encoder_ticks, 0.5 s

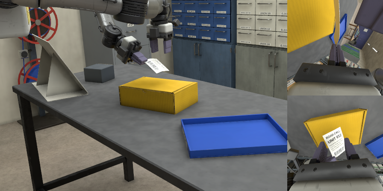R joints 76 3 -86 67 75 -87 -155, 579 60 220, 2 1 -100, 63 -77 0, 50. L joints 84 33 -122 115 -7 -33 5, 488 22 191, 53 -66 -53, 33 -41 85, 0. Torso joints 444. Base. Camera 139 -1412 484, 22 93 -28, 97 -25 -7
2914,2078,1070,2806,2905,1064,280,50,3002,2423,659,3360,1966,1672,2106,0,444,0,0,2048

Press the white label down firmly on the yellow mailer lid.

2861,2059,1049,2749,2869,1118,253,50,2888,2415,692,3277,1878,1699,2112,0,444,0,0,2048
